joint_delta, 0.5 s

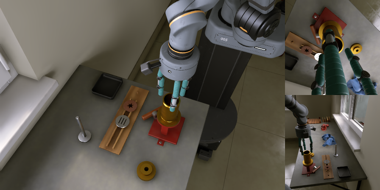R joints -17 50 16 115 -15 56 142, 473 -125 194, 0 0 -100, 17 99 0, 64. Torso joints 715. Base. Camera 929 -47 826, -55 -21 -81, -37 93 1

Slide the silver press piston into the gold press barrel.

R636385568327465608152500 B500500500
